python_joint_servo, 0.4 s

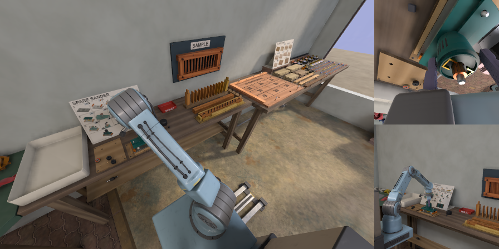R joints -25 47 -21 86 4 59 26, 632 124 89, 1 0 -100, -70 -71 0, 67. Torso joints 527. Base. Camera 10 141 686, 61 -38 -70, -53 -85 0
arm.servo_j([-0.441, 0.818, -0.372, 1.502, 0.069, 1.031, 0.455])
arm.gripper.move(0.067)
torso.move(0.527)
base.move(0.000, 0.000, 0.000)

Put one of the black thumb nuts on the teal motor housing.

arm.servo_j([-0.445, 0.790, -0.381, 1.488, 0.041, 1.080, 0.450])
